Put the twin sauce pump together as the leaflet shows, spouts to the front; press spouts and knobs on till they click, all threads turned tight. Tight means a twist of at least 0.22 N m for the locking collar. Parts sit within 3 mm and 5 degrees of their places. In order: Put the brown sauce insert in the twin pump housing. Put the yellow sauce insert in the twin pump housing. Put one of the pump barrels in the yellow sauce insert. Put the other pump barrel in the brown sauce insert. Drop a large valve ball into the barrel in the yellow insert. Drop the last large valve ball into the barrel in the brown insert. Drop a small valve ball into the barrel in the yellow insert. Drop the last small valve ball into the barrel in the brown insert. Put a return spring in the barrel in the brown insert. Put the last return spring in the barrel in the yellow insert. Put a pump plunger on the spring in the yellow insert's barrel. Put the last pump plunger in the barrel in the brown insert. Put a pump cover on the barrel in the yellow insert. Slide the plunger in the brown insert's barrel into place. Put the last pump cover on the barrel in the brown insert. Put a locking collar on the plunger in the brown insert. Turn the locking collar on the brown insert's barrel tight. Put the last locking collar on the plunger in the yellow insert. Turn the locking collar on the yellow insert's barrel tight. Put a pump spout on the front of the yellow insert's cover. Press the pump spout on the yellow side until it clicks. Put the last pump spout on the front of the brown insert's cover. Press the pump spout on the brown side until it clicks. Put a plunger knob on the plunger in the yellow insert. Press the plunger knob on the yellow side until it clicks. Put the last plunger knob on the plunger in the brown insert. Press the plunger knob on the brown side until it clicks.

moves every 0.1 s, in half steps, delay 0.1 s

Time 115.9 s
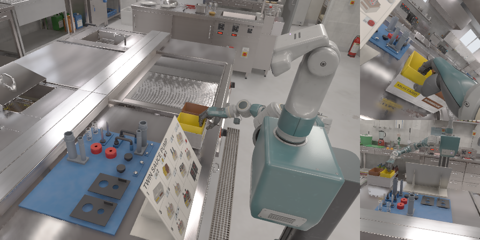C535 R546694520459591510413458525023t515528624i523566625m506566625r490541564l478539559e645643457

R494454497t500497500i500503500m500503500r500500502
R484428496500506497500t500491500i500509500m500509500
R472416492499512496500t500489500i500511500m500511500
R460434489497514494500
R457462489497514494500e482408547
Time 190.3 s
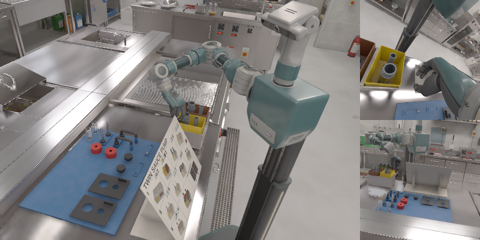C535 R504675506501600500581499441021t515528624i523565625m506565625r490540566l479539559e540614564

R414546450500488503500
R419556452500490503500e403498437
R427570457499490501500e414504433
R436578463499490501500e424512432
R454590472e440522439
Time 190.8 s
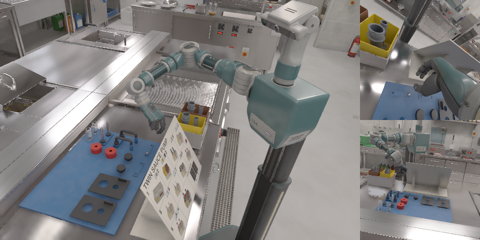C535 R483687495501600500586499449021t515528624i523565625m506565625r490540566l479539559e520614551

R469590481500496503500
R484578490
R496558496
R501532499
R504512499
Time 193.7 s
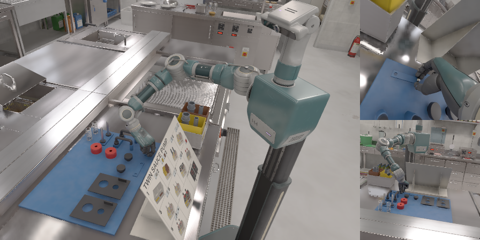C535 R475716490500600500588500453014t515533625i523562626m506562626r490540566l479539559e507624536

Rt500505500i500494500m500501500
R504500499t500500499i500493499
Rt500499499i500492499
Rt500505499i500497499m500499500
Rt501508499m500498499r500500498l500500498
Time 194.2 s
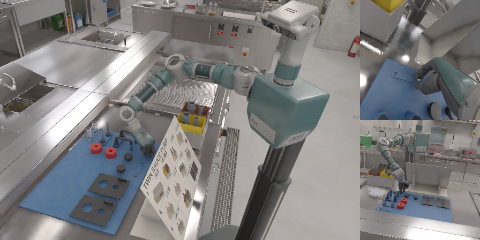C535 R475717490500600500588500452010t515534624i524555626m506563626r490540566l479539559e507624536

Rr500500497
Ri499498499l500500497
Rt500504499i499497499m500498499r500500497
Rr500501498l500501498
hold
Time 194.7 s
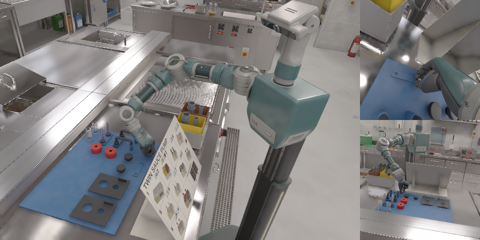C535 R475717490500600500588500452006t515538624i524555626m506562625r490540562l479539556e507624536

Rt500503499i500498499
Rt500501500i500499500m500499500r500499500l500499500
Rt500499500i500501500m500501500r500499501l500499501
Rt500499500i500502500m500502500
Rt500498500i500503500m500503500
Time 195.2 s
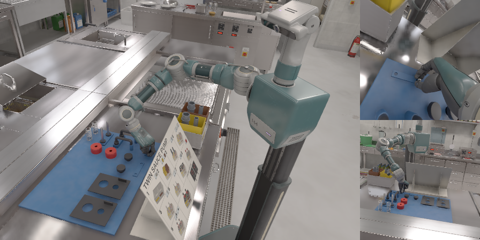C535 R475717490500600500588501452007t515537625i524555625m506563625r490540562l478539556e507624536

Rt500497500i500504500m500503500
Rt500492500i500509500m500505500
Rt500492500i500511501r500500502l501500502
Rt501495500i500508500m500501500
Ri500502500m500498500r500500502
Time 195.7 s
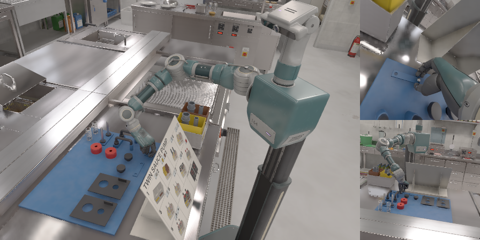C535 R475717490500600500588501453023t514529625i524565625m506569625r490540563l478539557e507624536

Ri500499500m500496500r500500502l500500502
R501498496i500498500
R500498494t500504500i500498500e494494492
Rt500505500i500495500m500495500r500500501e496494493
Rt500505500
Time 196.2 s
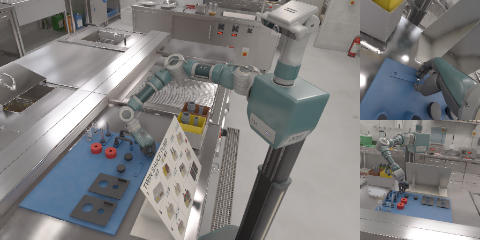C535 R475717490500600500588500452019t515530625i524565625m506565625r490540566l478539560e507624535

Rt500505500i500495500m500495500
Rt500505500i500495500m500500499
Rt500503500i500495500m500500499
Rt500502499i500499499m500498499
Rt501505498i499498499m500496499r500500498l501500499
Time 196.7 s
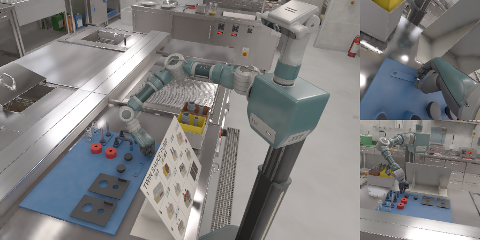C535 R475717490500600500588500452011t515535625i524559626m506562625r490540566l478539560e506624535

Rr500500497l501500497
hold
Ri499497499r500500497
Rr500501498l500501498
hold
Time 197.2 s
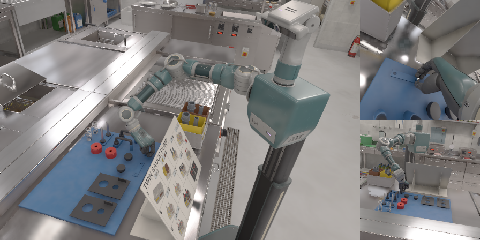C535 R475717490500600500588500452010t515536624i524560626m507562625r490540562l479539556e506624535

R501496499
R501478499
R503452500
R509422506500502500500
R519400512500504500500
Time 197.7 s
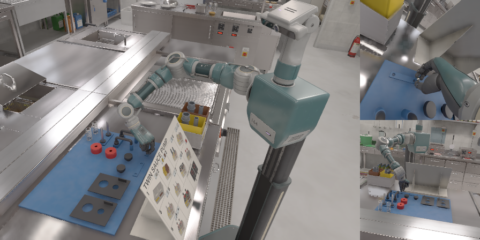C535 R475711490499600500588501452008t515536624i524560626m506559624r490541562l479540555e507622536

R532394525500506500500
R544400537500510500500
R557412550500512500500
R566424558501514499500
R573436565500516497500
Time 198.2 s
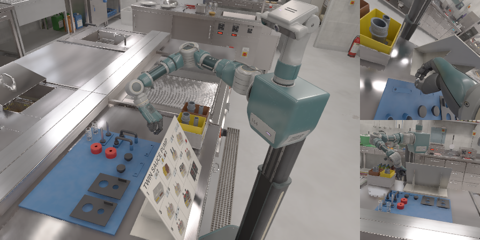C535 R485686499499600500584501446008t515536624i524560626m506559624r490541562l479540555e521614552

R577446567500518497500e607504562
R582454571500518500500e617512555
R585462574500518500500e622518546
R583468575500518500500e622518535
R586476575500520497500
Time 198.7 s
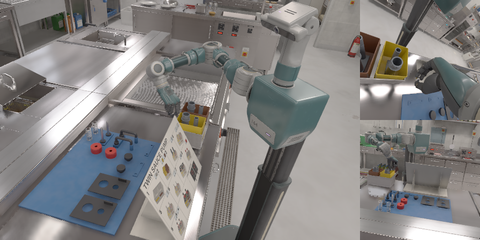C535 R505674517499600500575501433008t515536624i524560626m506559624r490541562l479540555e550615568

R588482576500520497500
R589488578501518499500
R588494576501518499500e619484498
R586500575501518499500e612464491
R582506574501518499500e599448484
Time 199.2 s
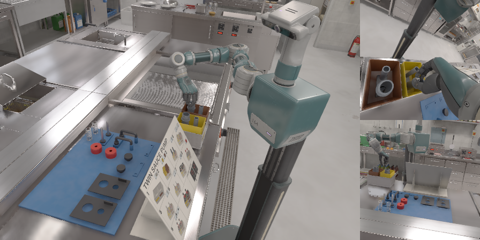C535 R527671537500600500562500422008t515536624i524560626m506559624r490541562l479540555e583616571

R576512568500518500500e580440480
R559520554500514500500e552456484
R539526535501508499500e532480490
R517520517501504499500t500502499i500496498r500501499e508500497
R504508504
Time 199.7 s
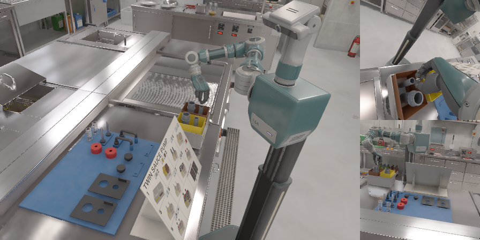C535 R542676551500600500553500415008t515536624i524560626m506559624r490541562l479540555e602606567

R500500497
hold
Rt502504500i499498500
hold
hold
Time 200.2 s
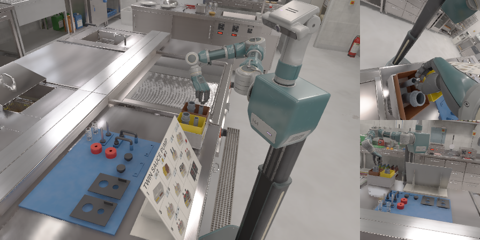C535 R543676552500600500552500415008t515536624i524559625m506559624r490542561l479540555e603606567

hold
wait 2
R499500496
R496500496
hold
hold
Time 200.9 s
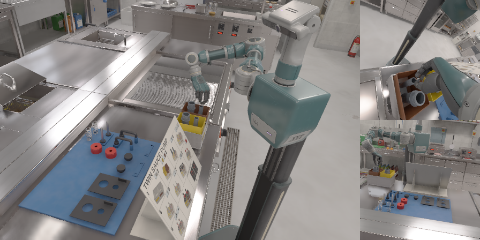C535 R542676551500600500552500415008t515536625i524560625m506559624r490542561l479540555e602606567

R499500496
hold
R501504496
R501512496
R501520496
R500520494
R499514496t500502499i500498499
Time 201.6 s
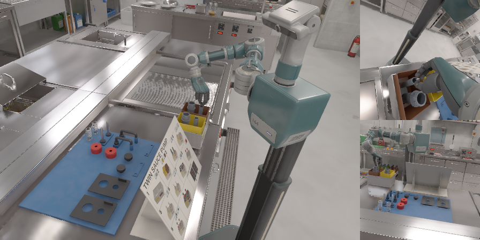C535 R542679551500600500552500415008t515536625i524560625m506559624r490542561l479540555e602606567

R499506496t500501500i500499500
Rt500499500i500501500m500501500
Rt500498500i500502500m500502500
Rt500497500i500503500m500503500
Rt500496500i500503500m500504500
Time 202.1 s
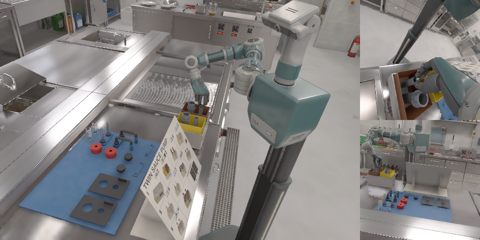C535 R542681551500600500552500415010t515535625i524561625m506559624r490542561l479540555e601607567

Rt500494500i500503500m500505501r500500502l500500502
Rm500503501r500498503l500499503
Rt500498500r500498503
Rr500499503l500500502
Rl500500501
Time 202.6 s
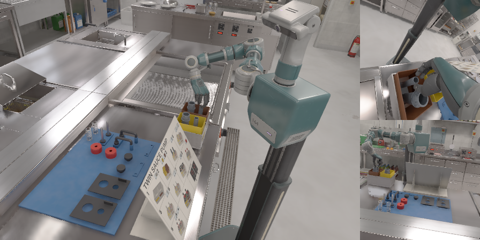C535 R542681551500600500552500415021t515529625i524564625m506565625r491540565l478539559e601607567

Rl500500501
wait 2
R497478497500502500500t500496500i500505500m500504500
R489456495500506500500t500493500i500507500m500507500
R462444491500516500500
R433446486500528500500
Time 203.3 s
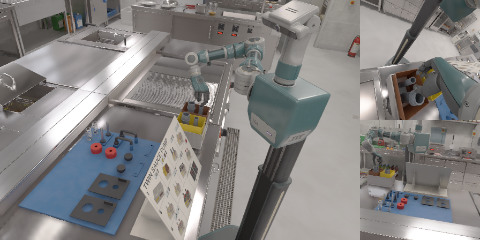C535 R541675551500600500550500413031t514524625i524570625m506570625r490540566l478539559e602606567

R412454482500536500500
R406466482500540500500
R408476480500540500500
R408482480501540501500
R408486480501540501500
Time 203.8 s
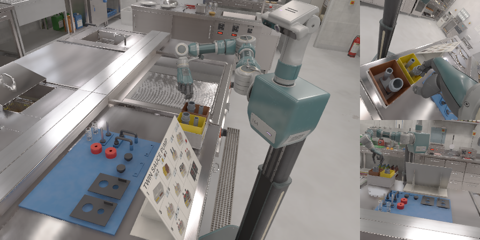C535 R519666547500600499520499402034t514522625i524571625m506572625r490540566l478539559e591605570

R409488482501540501500e446512507
R409492482501540501500
R408494483500540503500
R409496482499540501500
R409498482500540500500
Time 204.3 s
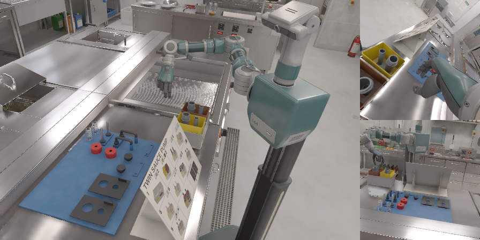C535 R495663543500600499484499401034t514522625i524571625m506572625r490540566l478539559e577607571

R409500482501540501500
R411502483501540501500
R411504483501540501500
R411506483501540501500
R411508483501540501500
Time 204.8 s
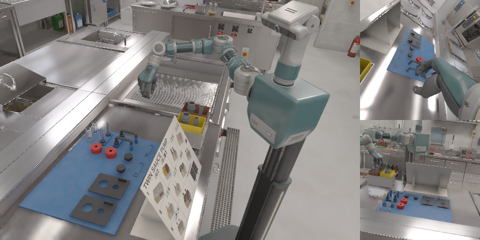C535 R472663539501600499451500413034t514522625i524571625m506572625r490540566l478539559e562608570

R411510483501540501500
R411512483501540501500
R412514484503540503500
R412516484503540503500
R412520484501540501500
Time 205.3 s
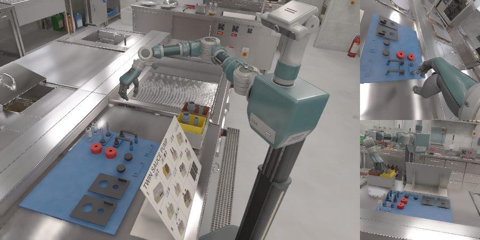C535 R448666536500600499424500435034t514522625i524571625m506572625r490540566l478539559e546610566

R411522483501540501500
R412526484501540501500
R413532483504540501500
R413538483504540501500
R413546483501540501500
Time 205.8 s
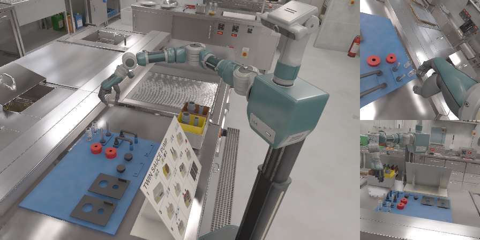C535 R425673532500600500406500466034t514522625i524571625m506572625r490540566l478539559e529615557

R416556486501540501500e418528429
R428570488503536500500
R440576490504528501500
R466572495504518501500
R487558499
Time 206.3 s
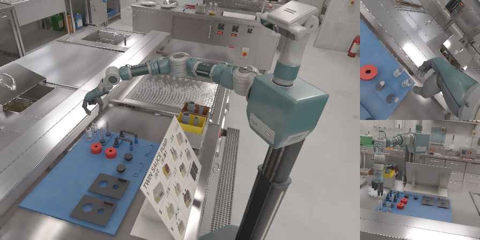C535 R405690528501600499400501495034t514522625i524571625m506572625r490540566l478539559e511623541

R501534501501504501500
hold
R506500500
R504498499
hold
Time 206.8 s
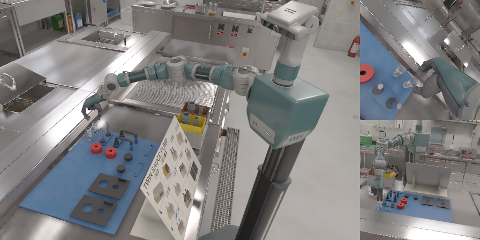C535 R403696528500600500400500498034t514522625i524571625m506572625r490540566l478539559e508627536

hold
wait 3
R508496500
R510494498
hold
R507496498
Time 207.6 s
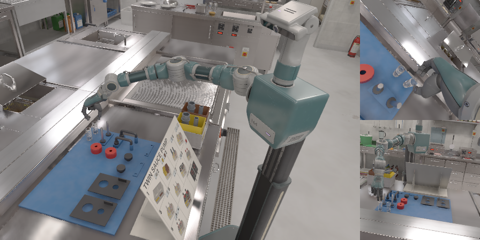C535 R404696529500600500400500498034t514522625i524571625m506572625r490540566l478539559e508627537

hold
hold
R507516496
R510534493500500503500
R510540493
R507530496
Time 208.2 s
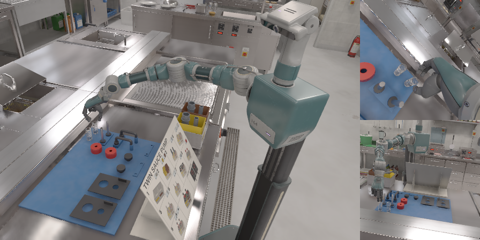C535 R404699528500600500400500498034t514522625i524571625m506572625r490540566l478539559e508628536

R506516497
hold
hold
Rt501505500i500497500m500498500
Rt501507500i500495500m500495500
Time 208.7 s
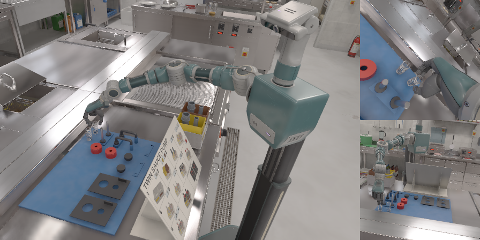C535 R405704528499600500400499498034t514522625i524571625m506572625r490540566l478539559e508630536

Ri500495500
Rt500506500i500494500m500495500
Rt500505500i500494500m500495500
Rt500501500i499499500m500499500
Rt500506498i499498499m500498499
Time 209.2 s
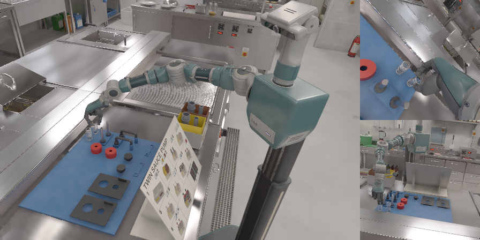C535 R405703528499600500400499498022t515528625i524565626m507566626r490540566l478539559e508630536

Rt501510496i499497498m500497498r500500497l501500497
Rt501510497
Ri499495499m500495499r500500497
Ri499494499r500500497l501500498
Rl500500498
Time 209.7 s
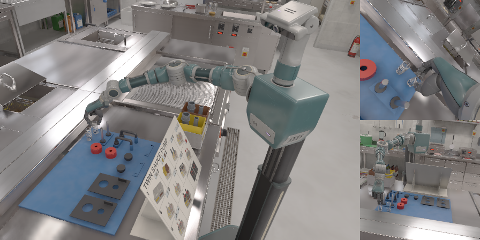C535 R405704528499600500400499498021t515530624i524565625m507566625r491540562l479539556e508630536

Rm499495498r500500497l500500498
R504494499r499500497l500500498
R504476499
R506452497t501510498i500496499r500501498l500501498
R511422500500496500500e509464522
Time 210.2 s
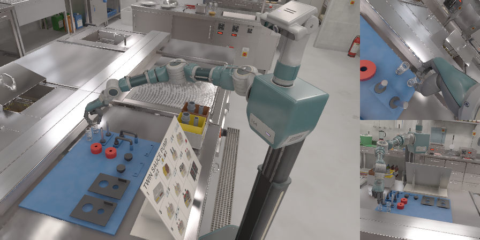C535 R404701528499600500400499498021t515529624i524564625m506565625r490540558l479539553e508629536

R520404503500492500500
R538398506500486500500r499501499l500501499
R558406509500478500500
R577418516500470500500
R587428517499464499500r500502499l500501499
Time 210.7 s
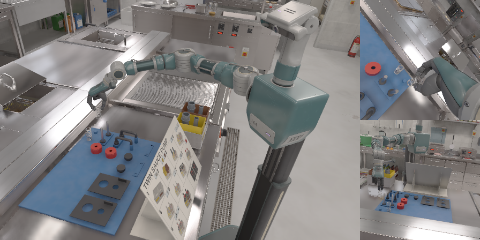C535 R413679530499600500401499486020t515530625i524564625m506566625r490541557l478541552e516619547

R594440518499462499500
R594450518499460499500
R596460518499460499500
R596464518499460499500
R597470521499460499500
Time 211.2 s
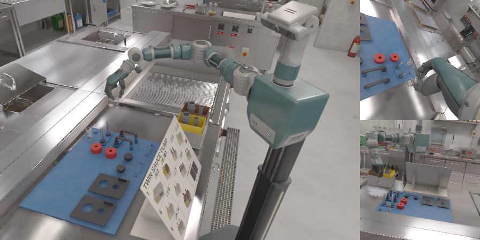C535 R436666535499600500411499454020t515530625i524564625m506566625r490543556l478542551e535613562

R597472521499458499500
R595476520500458497500e564492523
R595478520500460500500
R595482520499460499500
R597486521500460497500
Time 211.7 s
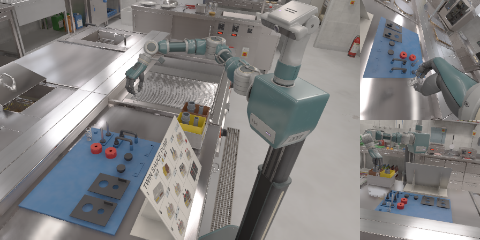C535 R460659540499600500432499426020t515530625i524564625m506566625r490543556l478542551e553609569

R595488520500460497500
R595488520499460499500
R595490520499460499500
R595492520499460499500
R595496520499460499500e551504502
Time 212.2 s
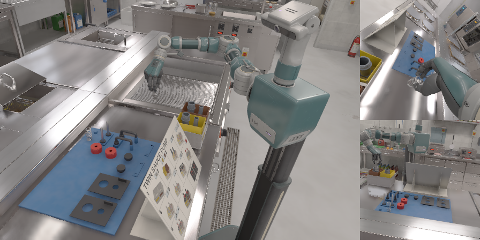C535 R486657546499600499465499406020t515530625i524564625m506566625r490543556l478542551e572608571

R595498520499460499500e550508501
R594500521501460499500
R592500520501460499500
R594502518500460497500
R594506518500460497500
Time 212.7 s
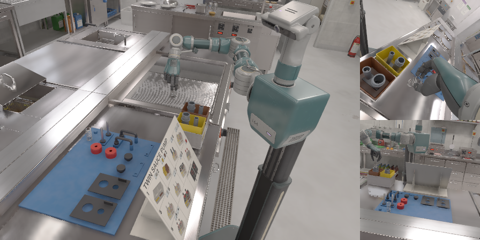C535 R510657551500600500499500400020t515530625i524564625m506566625r490543556l478542551e586608571

R591510518500462497500
R584514517499464499500
R567518514499472499500
R547522509500480497500
R524516504501488499500
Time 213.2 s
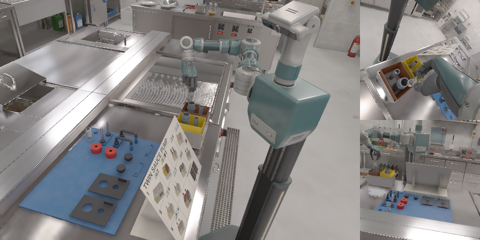C535 R528660555500600499525499403020t515530625i524564625m506566625r490543556l478542551e596608569

hold
R500500497
hold
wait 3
R496502496
R493502496
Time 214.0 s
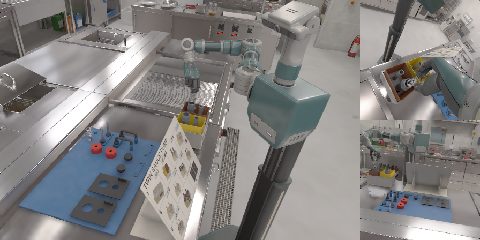C535 R530662556500600499528499404020t515530625i524564625m506566625r490543556l478542551e598608569

hold
hold
hold
R504502496501500501500
R507506496
R507510496501500501500
